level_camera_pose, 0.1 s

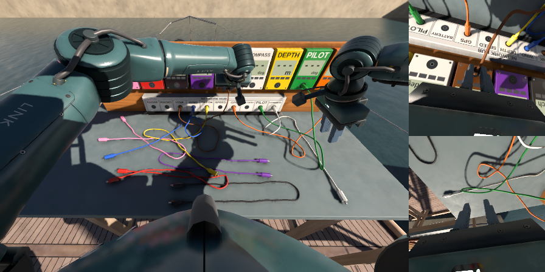R 354 297 298, 34 94 -1, 2 0 100, 31. L 91 284 541, 0 71 70, -100 0 1, 15. Base. Head 0 46. Camera 439, 0 72 70, 100 0 0
R588574325534594499502500600031 L523571385500571570400500501015 B500500500 E500500

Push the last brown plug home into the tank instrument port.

L522571385500570571400500501030
